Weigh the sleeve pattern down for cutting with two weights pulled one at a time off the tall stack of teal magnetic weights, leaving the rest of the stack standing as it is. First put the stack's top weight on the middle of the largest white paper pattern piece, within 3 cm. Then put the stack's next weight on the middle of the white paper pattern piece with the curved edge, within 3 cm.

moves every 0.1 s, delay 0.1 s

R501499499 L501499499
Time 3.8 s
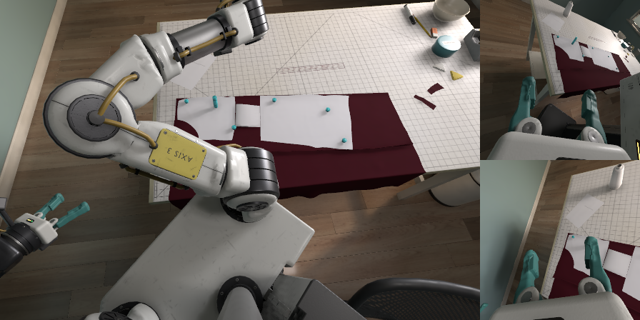C566 R475605379446563555581524553072e454562290 L401639285537547580593478471072e420547229

R501502499 L501502499
R501508499e500509500 L501508499e500509500
R501516499e500518500 L501516500e501518500
R501523500e500523500 L501523500e500523500
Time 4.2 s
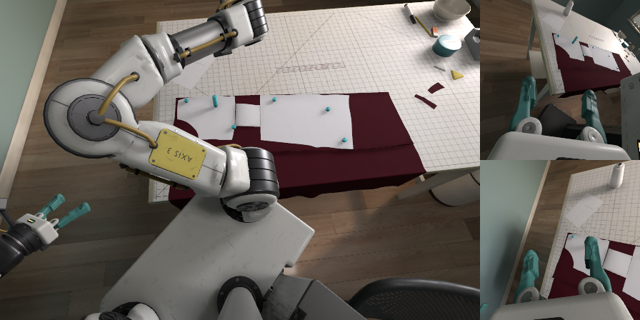C566 R475605379446563555582524553072e454563290 L401640285537548580593478471072e420547229

R501527500e500523501 L501527499e495525502
R501526499e500522501 L500526499e496524502
R501522499e500522500 L500522499e498522501
R501519499e500521500 L501519499e500521500
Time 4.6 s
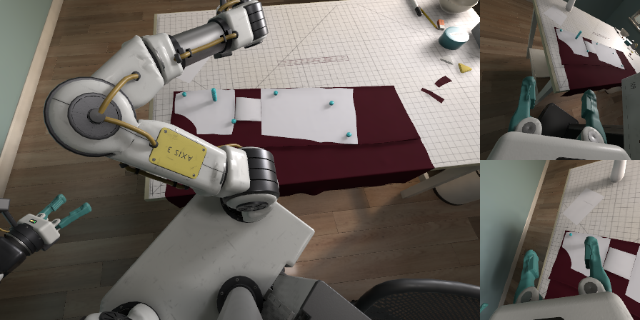C566 R475607379446563555582524553072e454563290 L401641285537547580593478470072e419548229

R501519499e500521500 L501519499e501521499
R501518499e500522499 L501518500e502521499
R501514499e500522499 L501514500e506518498
hold
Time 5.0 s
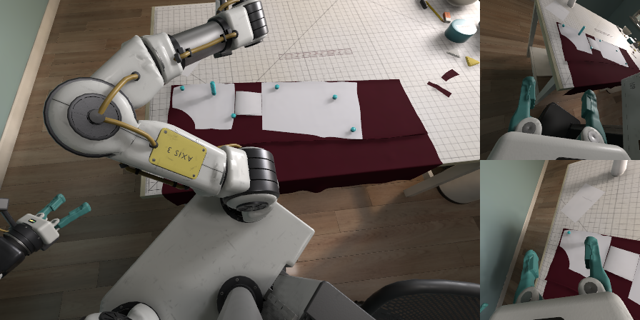C566 R475605379446563555582524553072e454563290 L401640285537548580593478471072e420548229

L501501499
hold
hold
hold
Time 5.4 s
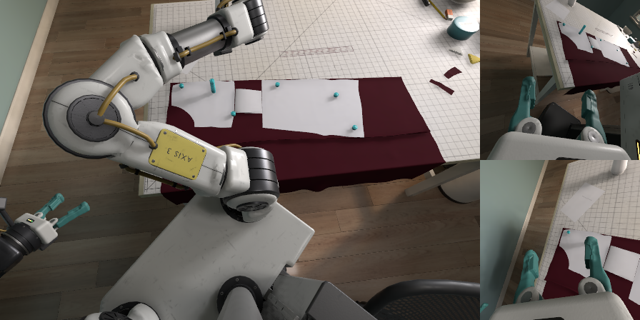C566 R475605379446563555582524553072e454563290 L401639285537547580593478471072e420547229

hold
R502509504500496497474 L512500512501500501468
R504518508499492494500 L524501526502500502500
R505523511498490493500 L532502537502500502500
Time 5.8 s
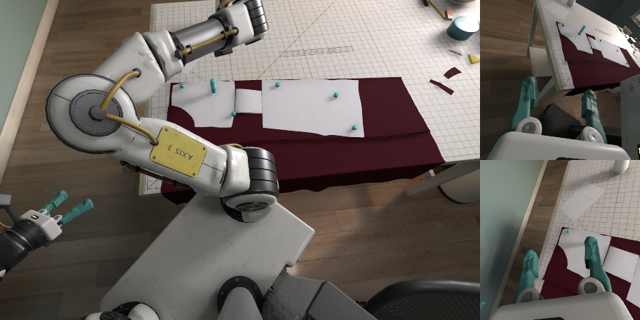C566 R476608381446566552579520557072e455562294 L405640290536547581593479470072e422547231

R506525512498490492500 L536503541502500502500
R505525511498490492500 L538504543502500502500
R504525510498489491500 L538504544503500503500
R503525509498489491500 L537504544503500503500
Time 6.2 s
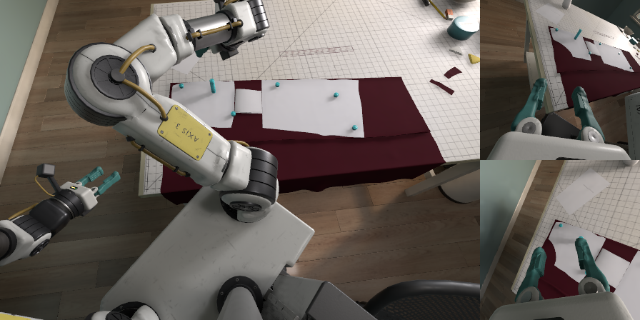C566 R477619385446574541572514568046e457562304 L420641308536545582593483469040e423548237

R503525509499489491500 L537505544503500502500
R503525509499490492500 L537505545503500502500
R503526509498490492500 L537505545503500503500
R502526509498489491500 L536506545503500503500
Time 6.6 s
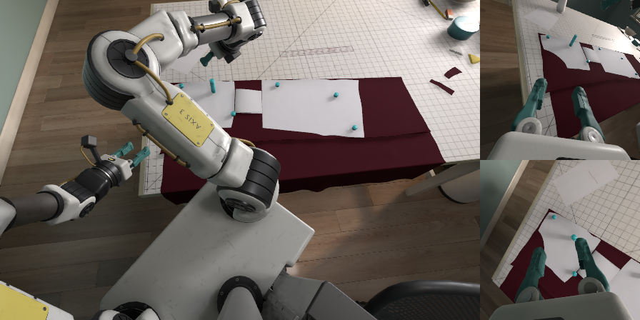C566 R478630390450581531561508579046e457566314 L435644327535543583594487467040e424552247

R501526508498489491500 L536506546503500503500
R499526507499490492500 L535507546503500503500e515518534
R498525506499490492500 L533508545503500502500e526518535
R498525506499489491500 L532509546503500502500e533520535
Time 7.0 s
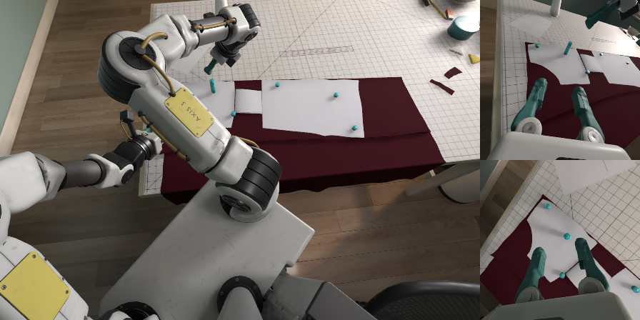C566 R478642393456587522549503587046e456573321 L449648347534541584594491466040e429560261

R497525505498489491500 L531510547503500503500e537523532
R495524504498491492500 L530511547503500503500e538527530
R495520502499492494500 L528512547503500503500e539531527
R496511500500495496500 L526512546503499503500e537534524
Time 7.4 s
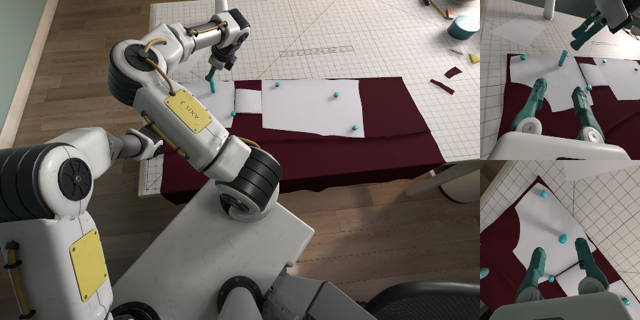C566 R476652395464592513536501593046e454580324 L461653367534539585593496465040e444571273

L524513543503499503500e523537521
L519512536e507535517
L512510527502500501500
L506504514
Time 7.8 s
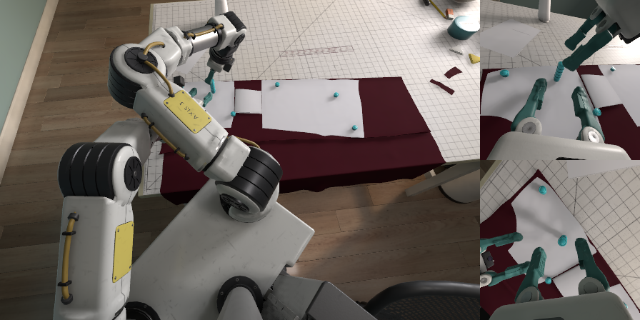C566 R475653395465593513535500594046e454581324 L469658383533538586594499465040e449585280

L502501504
hold
hold
hold
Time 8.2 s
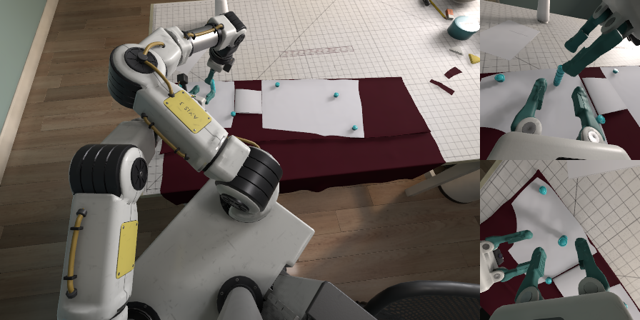C566 R475653395465593513535500594046e454581324 L470659384533537587594500465040e450586281

hold
hold
R501498498 L500498498
hold
R500498498
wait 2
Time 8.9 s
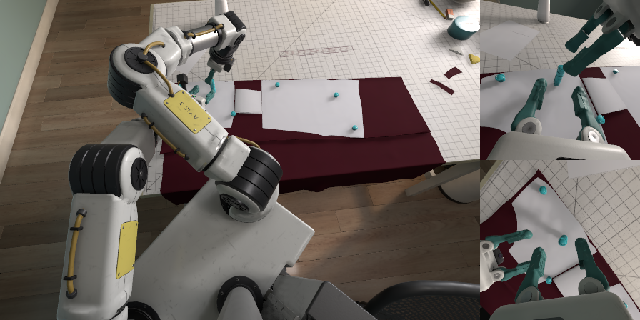C566 R475653395465593513535500594046e454581324 L470659384533537587594500465040e450586281

hold
R497503501500494499482 L503505506502500500492
R494508503500487499500 L506511513503500499500e510526507
R494511503500485498500 L508514518504500499500
R497512501499487498500 L510512519505500499500
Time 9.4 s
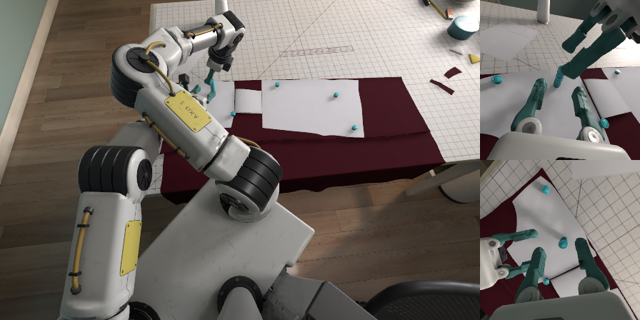C566 R474655396465593509524500597043e455583327 L471662388533535587593500464040e452594283

R498510499500490499500 L508509517504499499500
R500508498500494500500 L507506514503500499487
R500506498500497500500 L506502511502500499500
R500504499 L504500508
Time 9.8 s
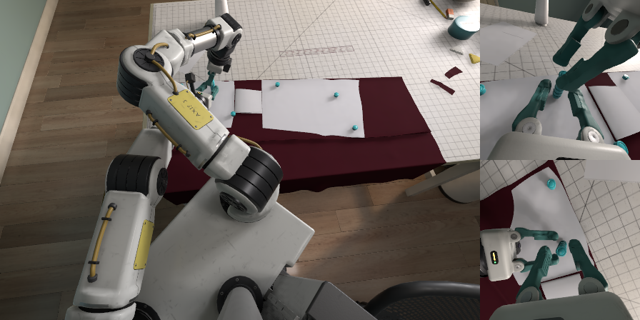C566 R473660396466594504511501599028e455586328 L474666396534531589594500465020e453607284

L502499504
hold
R500499498
hold
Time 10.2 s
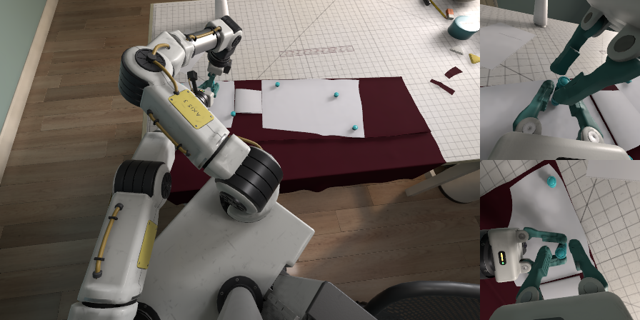C566 R473661396466594503511500599028e455586329 L475666398533530589594500465019e453609284

hold
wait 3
L501498497
hold
hold
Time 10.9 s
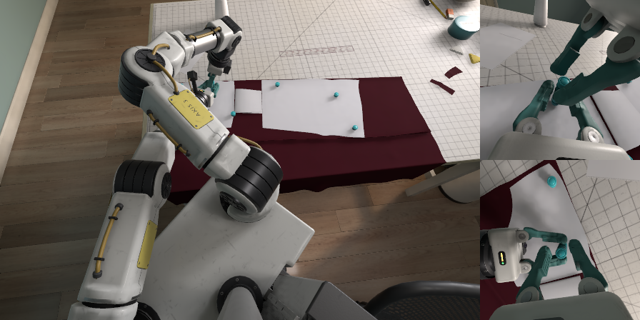C566 R473661396466594503511500599028e455586329 L475666397533530589594500465019e453609284

hold
R501499499500500500482 L500499498
hold
L499500498
hold
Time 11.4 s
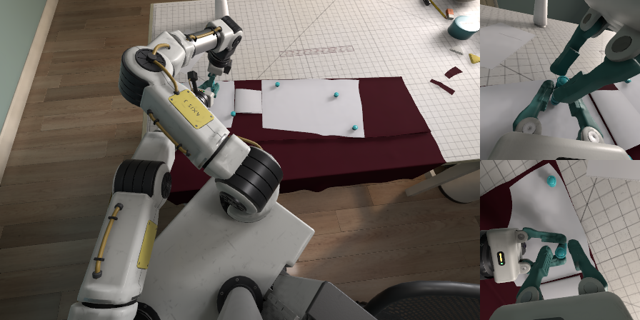C566 R473661396466594503511501599016e455586329 L475666397533530589594500465019e453609284

hold
hold
R501498498
R502498498
R504498498
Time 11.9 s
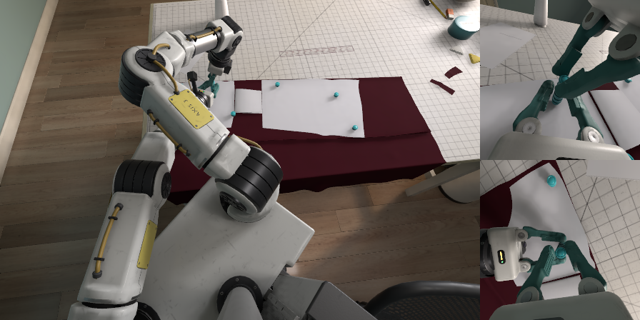C566 R473661396466594503511501599016e455586329 L475666397533530589594500465019e453609284

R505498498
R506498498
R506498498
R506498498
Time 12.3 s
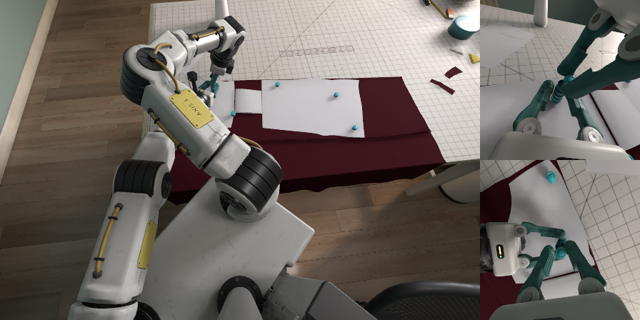C566 R476661396465594503511501599016e456586329 L475666397533530589594500465020e453609284

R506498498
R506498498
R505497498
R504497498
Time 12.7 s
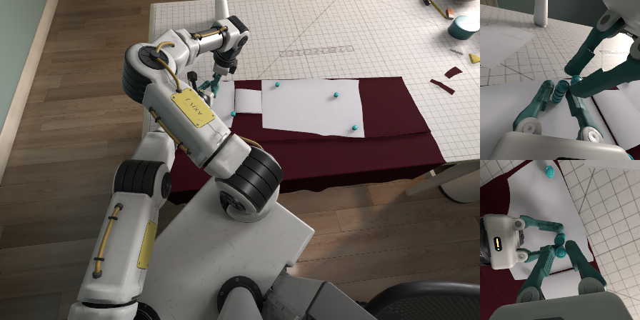C566 R478660396466594503511500599017e457586330 L475666397533530589594500465019e453609284

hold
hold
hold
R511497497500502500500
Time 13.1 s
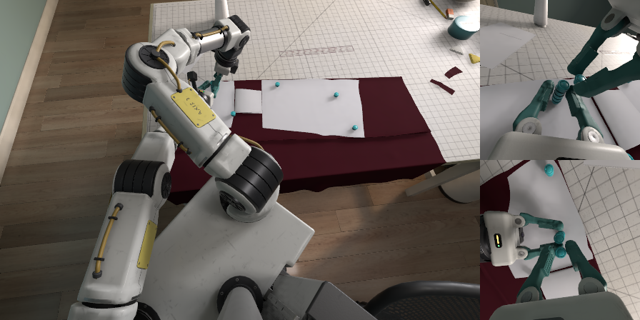C566 R478660396466594503511501599017e457585330 L475666397533530589594500465019e453609284

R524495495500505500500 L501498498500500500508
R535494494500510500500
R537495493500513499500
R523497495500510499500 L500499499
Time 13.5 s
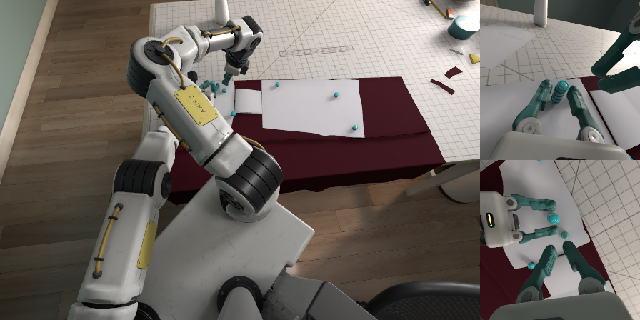C566 R491658394467594508523500597010e460584332 L475666397533530589594500465027e453609284

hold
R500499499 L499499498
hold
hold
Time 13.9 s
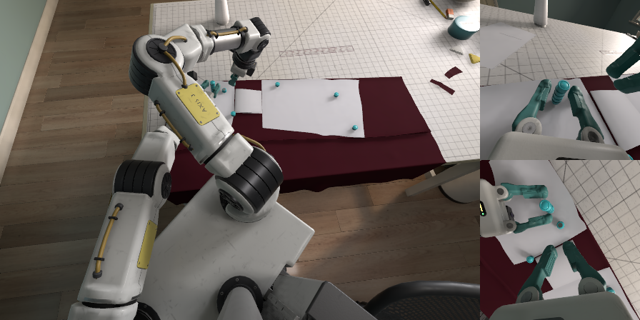C566 R493658394467594509527500596010e460584333 L475666397533530589594500465027e453609284

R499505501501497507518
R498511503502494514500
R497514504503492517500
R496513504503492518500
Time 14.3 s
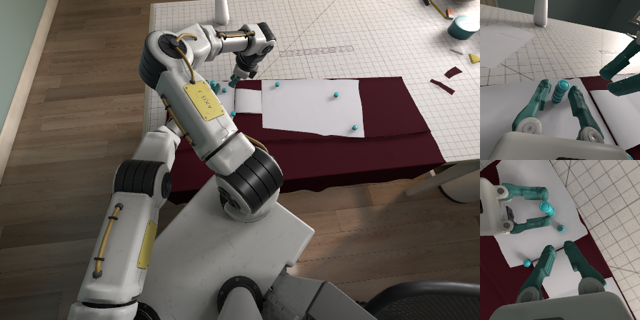C566 R492662395453588508520502598028e466585338 L475666397533530589594500465027e453609284

R494512503503492518500
R492512502503492518500
R490512501503492518500
R489511500503492518500
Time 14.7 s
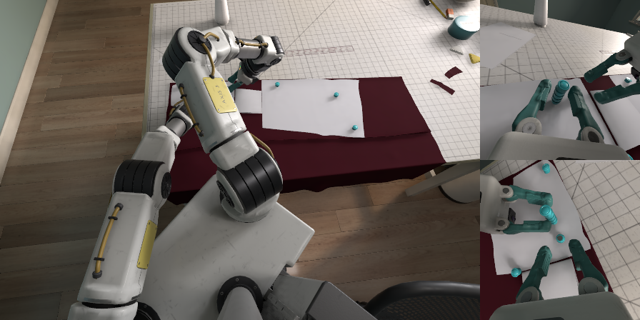C566 R489668397432573504508502600028e476590346 L475666397533530589594500465027e453609284

R488508500503492518500
R487506499502493516500
R489505498501495511500
R492503498501498505500
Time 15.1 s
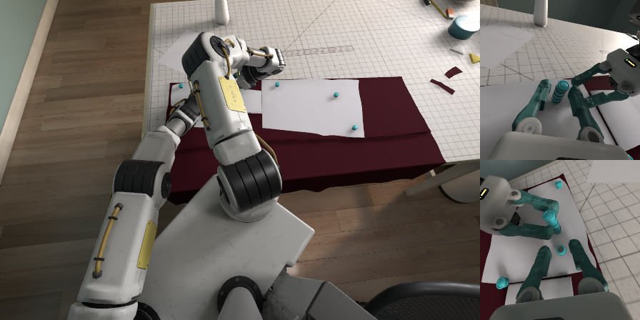C566 R483671397418557498498500600028e482596350 L475666397533530589594500465027e453609284

R495501498
hold
R500499499
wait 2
R501499498500500500496
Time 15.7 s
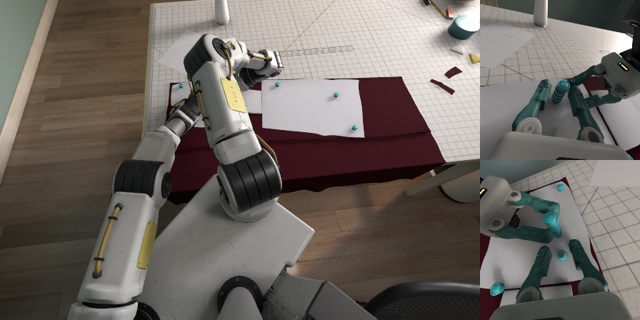C566 R482672397417556498497500600028e482597350 L475666397533530589594500465027e453609284

R501499498500500500482
hold
hold
hold
hold
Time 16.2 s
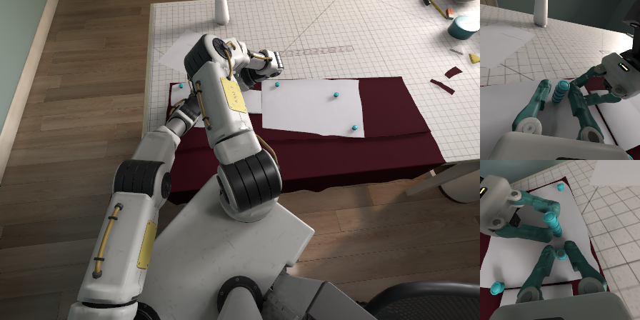C566 R483672397417556498497500600014e482597350 L475666397533530589594500465027e453609284

hold
R501498499500500500495
R504495499500501498500
R508492499500501496500
R512491499501502493500
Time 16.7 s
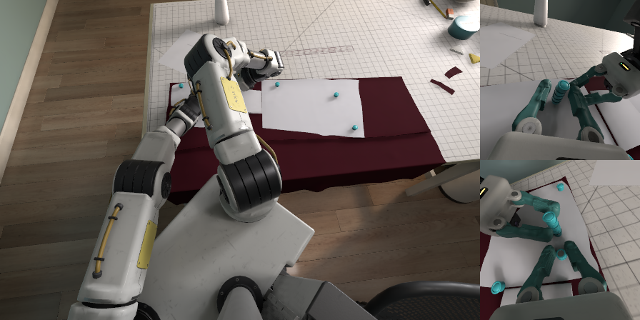C566 R484671397418557499498500600014e482595349 L475666397533530589594500465027e453609284

R513492499501502492500
R509494499500502495500
hold
hold
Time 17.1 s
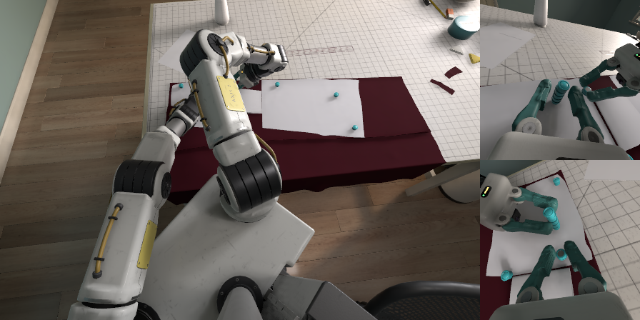C566 R488669397423564501501500600014e481593349 L475666397533530589594500465027e453609284

hold
R509493496500501494500
R520488494499502489500
R529487492498503485500
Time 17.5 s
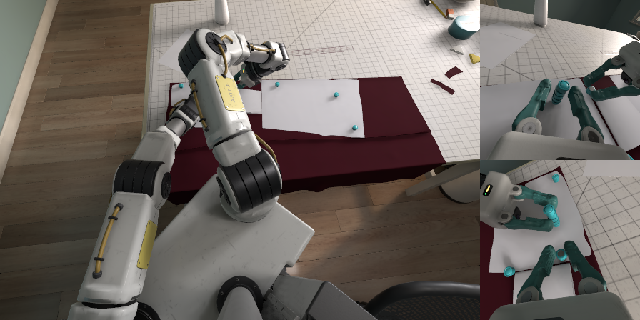C566 R492667396428569502502500600014e480591347 L475666397533530589594500465027e453609284

R535490491497503482500
R538492490497503480500
R540493490497503480500
R540495490496503480500
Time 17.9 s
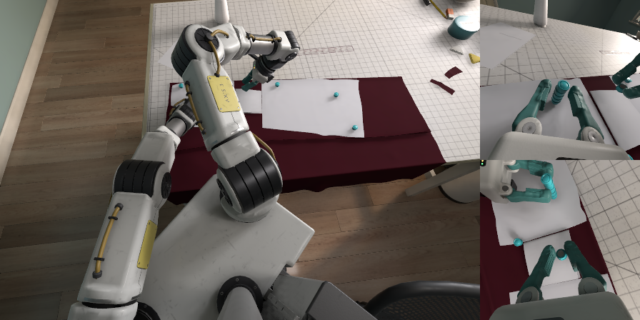C566 R507664393448586501508503600014e477588346 L475666397533530589594500465027e453609284

R541496490496504480500e494508500
R541497489497504480500e494509500
R541498489497503480500e495511501
R541499489497503480500
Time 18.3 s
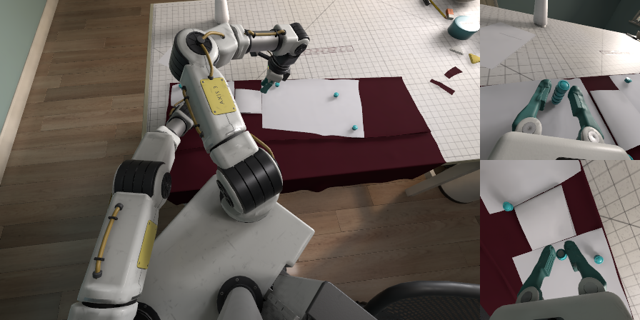C566 R524663389474597499514505599014e475591346 L475666397533530589594500465027e453609284

R541500490497504480500
R541501490497504480500
R542502489497503479500
R542503489498503479500
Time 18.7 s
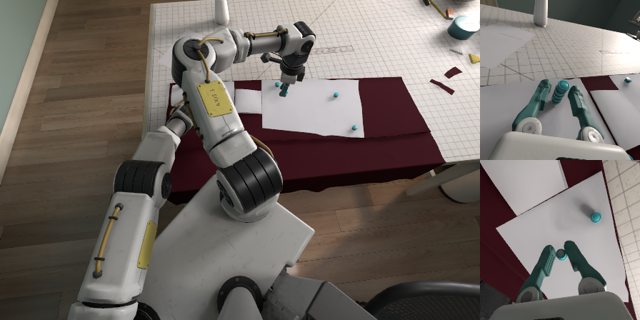C566 R541664385501600495520504598014e474597347 L475666397533530589594500465027e453609284

R541505489498504479500
R539508490497504480500
R536511491497503482500
R527514493498502484500e501530501
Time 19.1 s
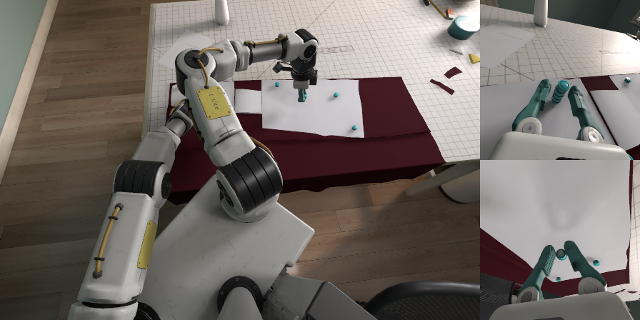C566 R556667382527596490526502597014e475606348 L475666397533530589594500465027e453609284

R518516495499502487500
R510514496499501491500
R504510497500501495512
R501505498
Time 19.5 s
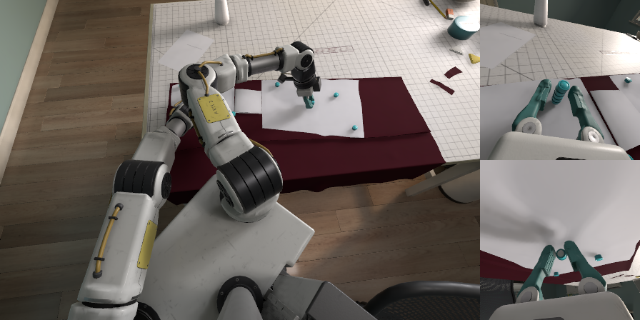C566 R562673381540591488528500596014e474614347 L475666397533530589594500465027e453609284

R500501499500500499500
hold
hold
hold
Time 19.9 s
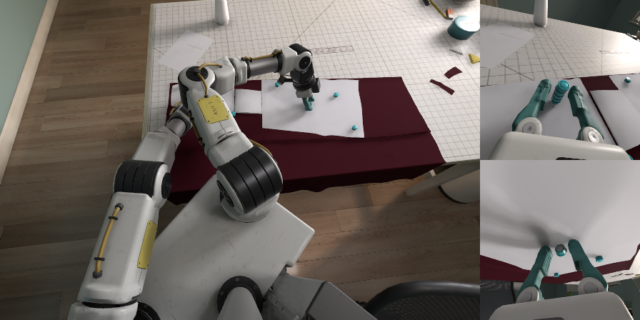C566 R562673381540591488528500596026e473615347 L475666397533530589594500465027e453609284

hold
hold
R500499498502500507500
R500499498504500514500
R500499499505500518500
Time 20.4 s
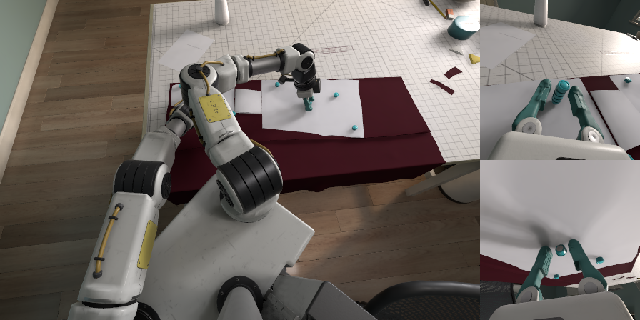C566 R562674381532594490528500596026e477611349 L475666397533530589594500465027e453609284

R501499499506500518500
R501498499506500518500
R500498498506500518500
R500498499505500518500
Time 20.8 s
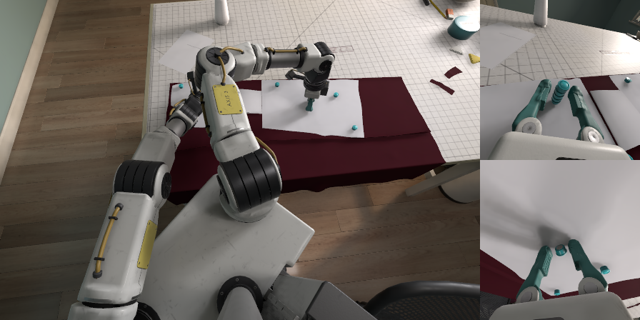C566 R562674381507600498528500596026e487603352 L474666397533530589594500465027e453609284

R500499499505500518500
R501499499506500517500
R501498498506500518500
R500498498505500518500
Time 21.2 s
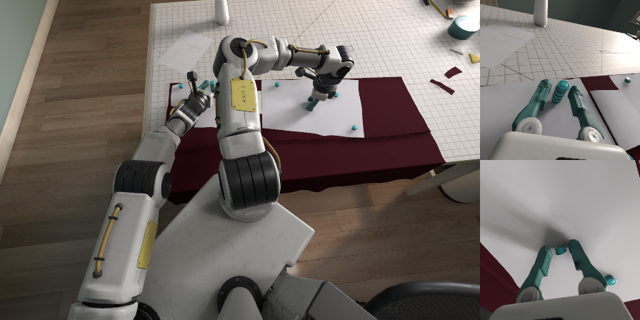C566 R562673381482598506528500596026e499599354 L474666397533530589594500465027e453609284

R500499498505500518500
R501500499506501518500
R501499498505501517500
R501499498503500511500
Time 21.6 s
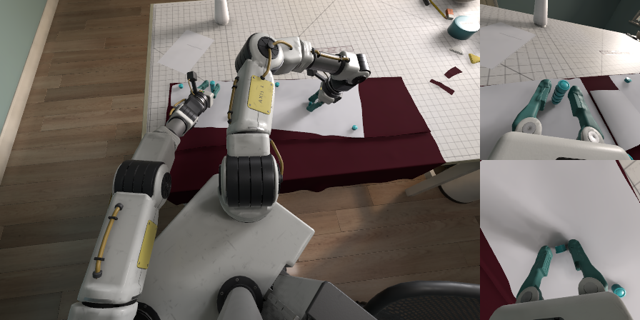C566 R562673381458590512529500596026e512599353 L474666397533530589594500465027e453609284

hold
hold
hold
R500500499
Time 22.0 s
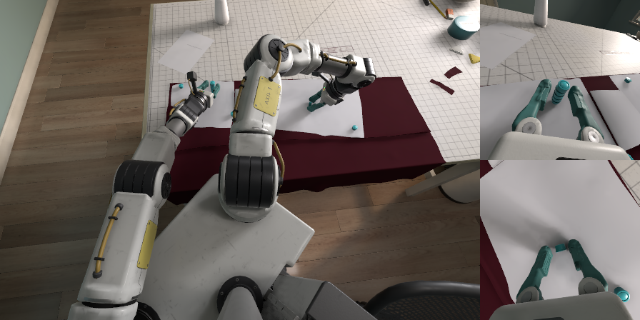C566 R562673381455588513528500596026e515599353 L474666397533530589594500465027e453609284

R499500499501500500494
R497501499
R497501500500500500490
R498501500499500500490
R499501500500500500492
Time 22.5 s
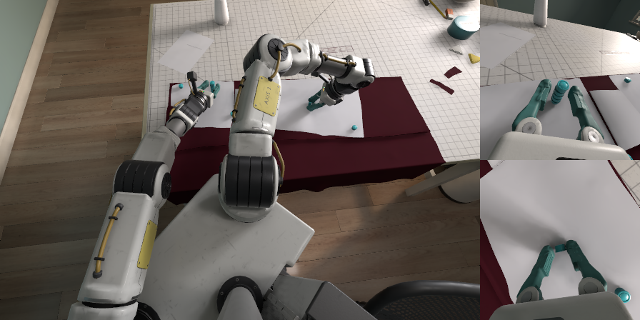C566 R561674381455588513528500596017e514599353 L474666398533530589594500465027e453609284

hold
hold
R499501499500500500504
hold
Re503494498
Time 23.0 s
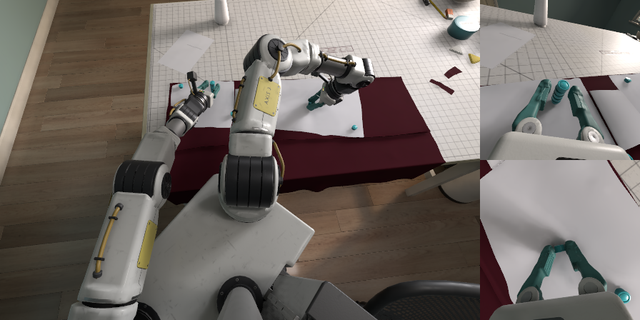C566 R561674381454588514528500596016e514599353 L474666398533530589594500465027e453609284

R499501499500500499500e505489497
R499499499498500494500e496487498
R499498499496500488500
R499497499495500483500
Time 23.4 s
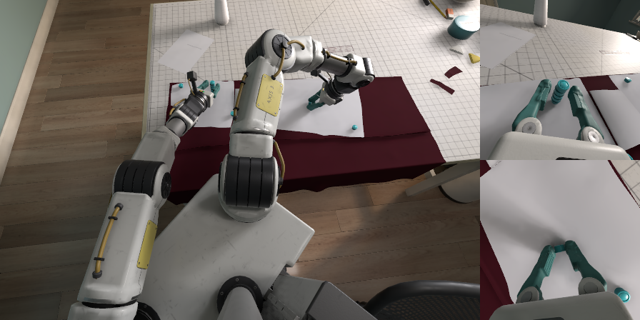C566 R561673381459590512529500596016e512594352 L474666397533530589594500465027e452609284

R500496499494500481500
R500497499494500481500
R501498498494500481500
R501498499495500481500
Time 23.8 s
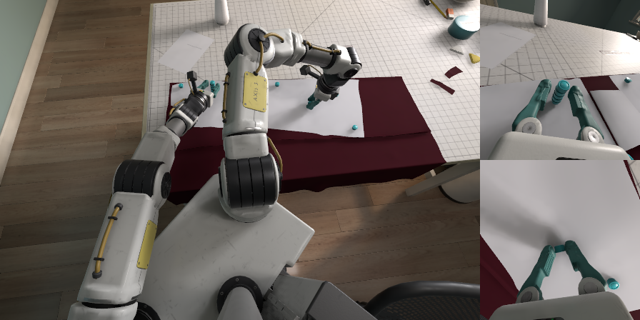C566 R561672381484599505529500596016e499593352 L474666397533530589594500465027e453609284

R501498499495500481500
R501498498494500481500
R500498498494500481500
R501499499494500481500
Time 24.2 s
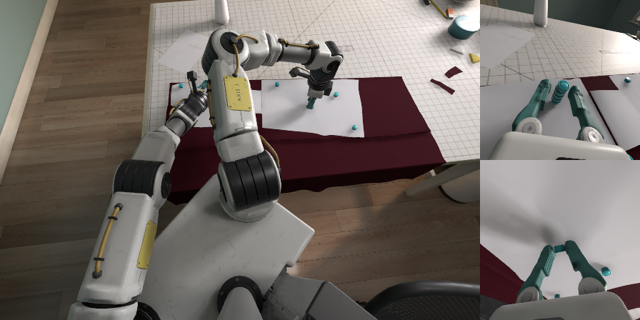C566 R562672381510599497529500596016e486597351 L474666397533530589594500465027e453609284

R501499499495500482500
R501500499495500482500
R501500498495500481500
R501501498494500481500
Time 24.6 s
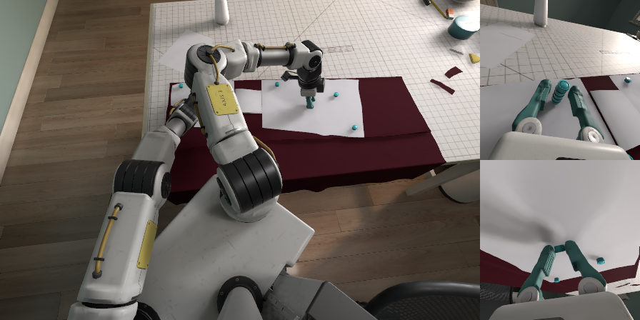C566 R562672381535593489529500596016e476606348 L474666397533530589594500465027e453609284

R501501498494500481500
R501501499496499487500
hold
R500499499500500499500
